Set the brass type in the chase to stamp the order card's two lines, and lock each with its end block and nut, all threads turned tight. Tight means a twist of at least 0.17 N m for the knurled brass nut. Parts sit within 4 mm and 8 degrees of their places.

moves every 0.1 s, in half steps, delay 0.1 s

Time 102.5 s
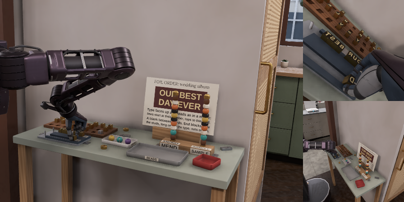C512 R432609572500600500540500592011t513523604i513554605m505537555r492534549l482535544e477532526

Ri500503500
Ri500503500
Rt500498500
R498490499t500501500
R498472499
R491460518t500501500m500500502r500500502l500500501
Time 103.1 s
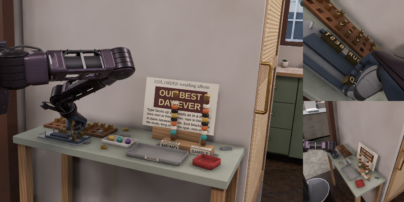C512 R432608572500600500540500592015t513520604i513557605m505537555r492534549l482535544e477531526

R476464549m500499505r500500503
R460474589m500500505l501498503
R448482618m500500505l500499502e438482580
R441486635t499500500m500500502r500500502e426490585
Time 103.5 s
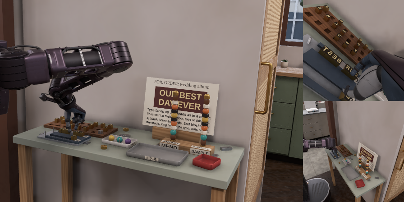C512 R428602580500600500540500592014t513521604i513558605m505536559r492534551l482534545e473527532

R438490638m500500502l500500501e413500586
R438494638502498501500r500500504l501499503
R439498636
R438500638
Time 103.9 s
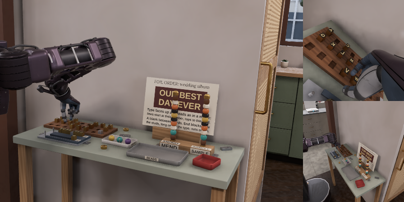C512 R417600607500600499540501592014t513521604i513558605m506536562r492534553l482533548e457526548

R442504633l500500501
R448510618
R459520592
R475520557e447592510
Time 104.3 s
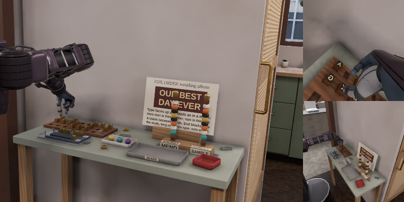C512 R406601633500600499539501592014t513521604i513558605m506536562r492534556l482533550e436533560

R489512526
hold
hold
R501502498
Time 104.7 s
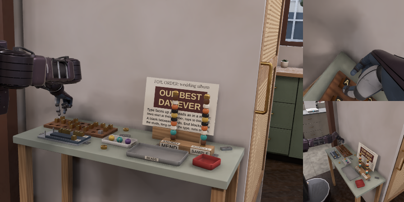C512 R403603641500600499539501592014t512521604i513558605m506536562r492534556l482533550e428545562

R501504498
R500514500
R498524499e491524495
R498528499e489530495
